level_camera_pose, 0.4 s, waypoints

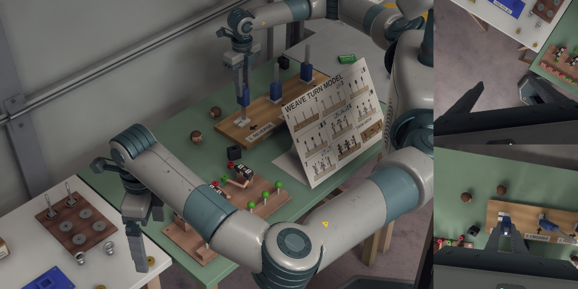R 32 1201 1683, 0 100 -1, 73 0 68, 24. L -186 977 842, 0 100 0, 17 0 99, 128. Base. Camera 1357, -3 65 76, 100 5 0
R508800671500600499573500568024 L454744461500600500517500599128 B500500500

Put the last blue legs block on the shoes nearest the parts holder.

R508815671500600499573501569014
